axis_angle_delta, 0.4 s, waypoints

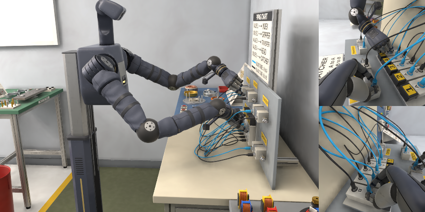R 691 -87 122, 77 5 -64, -7 100 0, 0, tips 16 36 124, 17 57 125, 6 45 63, -10 42 56, -22 41 51. L 694 55 259, 77 -6 -64, 8 100 0, 0, tips 18 -37 124, 16 -58 125, 7 -45 63, -10 -43 56, -22 -42 50. Base. Camera 472 -1475 604, -12 96 -26, 99 11 -3

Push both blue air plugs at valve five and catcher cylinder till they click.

right position: -0.3 0.0 -0.1; rotation: 0.43 0.79 -0.43 0.1; gripper: 0.0; thumb: 0.2 2.5 -1.1; index: 0.4 -2.7 -1.3; middle: 0.0 0.0 0.0; ring: 0.0 -0.1 0.1; little: 0.0 0.0 0.0
left position: -0.3 -0.1 -0.1; rotation: -0.71 0.57 0.42 0.8; gripper: 0.0; thumb: 0.1 -2.6 -1.2; index: 0.5 2.5 -1.2; middle: 0.0 0.0 0.0; ring: 0.0 0.0 0.0; little: 0.0 0.0 0.0
base: -0.1 0.0 0.0
